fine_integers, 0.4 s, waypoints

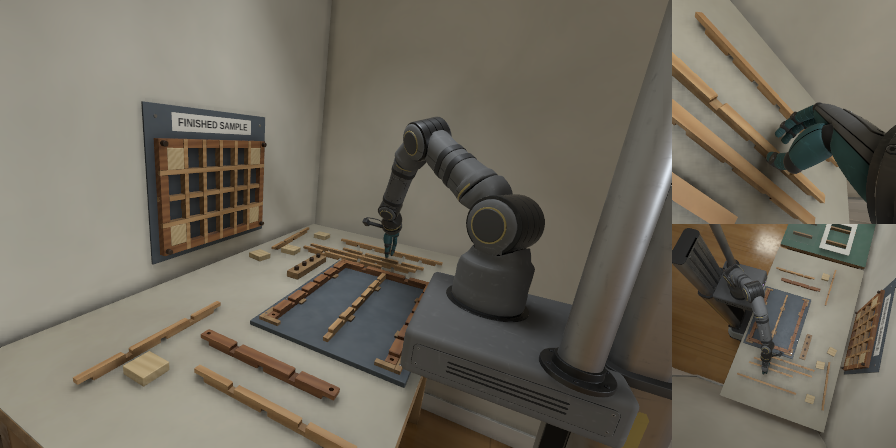R 371 -428 838, 0 0 -100, -2 -100 0, 23, tips 13 23 104, 20 58 105, 6 58 105. Base. Camera 101 663 1236, 39 -88 -27, -90 -43 9
37065,-42833,83762,-31368,355,-34,2286,1307,2262,10399,1983,5812,10499,552,5803,10477,0,0,0

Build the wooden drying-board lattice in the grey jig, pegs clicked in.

37065,-42822,81786,-31434,455,-60,1125,1313,2849,10424,2017,5135,10502,551,5127,10479,0,-2,0
